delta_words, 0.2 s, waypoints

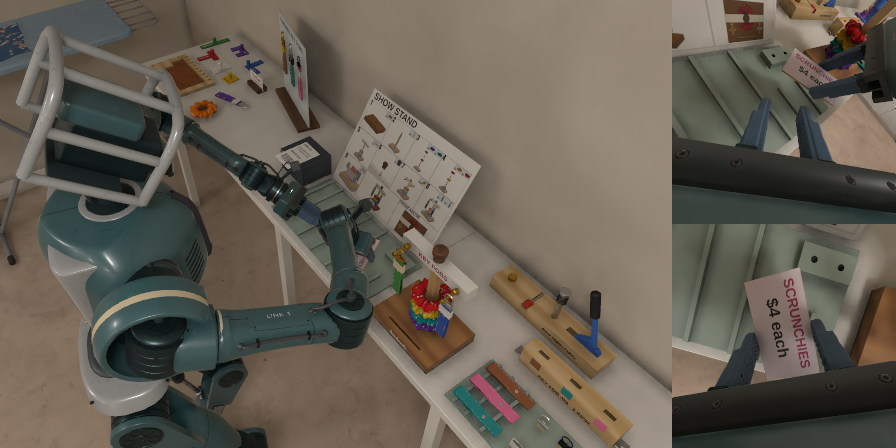R 50 1063 907, 26 91 32, 89 -10 -44, 59. L -45 1043 1005, 83 45 -33, -22 -27 -94, 30. Base. Camera 1932, 0 72 69, 100 1 0

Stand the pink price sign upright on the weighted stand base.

R left 10 up 10 away 10 tipaway 1 ccw 15 tipright 2 close 4 L right 10 up 9 away 11 tipnear 12 cw 7 tipright 5 B500500500
